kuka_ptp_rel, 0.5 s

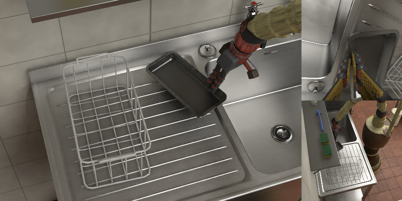R joints -5 16 41 84 31 32 -42, 641 134 81, 15 29 -95, -38 90 22, 2. Torso joints 302. Camera -269 656 1350, 57 -19 -80, -31 -95 1

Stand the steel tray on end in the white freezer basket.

PTP_REL {A1 1.69, A2 -7.22, A3 -5.26, A4 5.22, A5 -0.33, A6 12.55, A7 14.51}
GRIP(0.5)
